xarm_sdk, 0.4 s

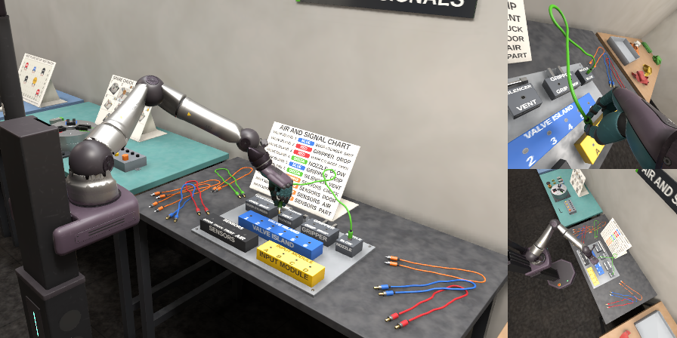R 581 -241 971, -3 -1 -100, 44 -90 -1, 1, tips 14 36 124, 19 59 126, 7 45 62, -10 43 56, -22 42 51. Base. Camera -554 -1161 1726, 68 62 -40, 68 -73 2
arm.set_servo_cartesian([580.8, -241.5, 970.5, -179.6, 1.8, 26.4])
arm.set_gripper_position(12)
arm.move_thumb(13.9, 35.6, 124.3)
arm.move_index(19.3, 58.9, 125.6)
arm.move_middle(6.8, 45.2, 62.0)
arm.move_ring(-9.8, 43.0, 55.6)
arm.move_little(-22.1, 41.9, 50.5)
base.move(0.0, 0.0, 0.0)

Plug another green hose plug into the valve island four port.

arm.set_servo_cartesian([587.1, -244.9, 953.4, -179.4, -13.3, 32.1])
arm.set_gripper_position(4)
arm.move_thumb(19.0, 67.7, 109.2)
arm.move_index(22.3, 26.7, 108.3)
arm.move_middle(6.7, 45.3, 62.0)
arm.move_ring(-9.8, 43.2, 55.5)
arm.move_little(-21.7, 41.9, 50.9)
base.move(0.1, -0.2, 0.0)
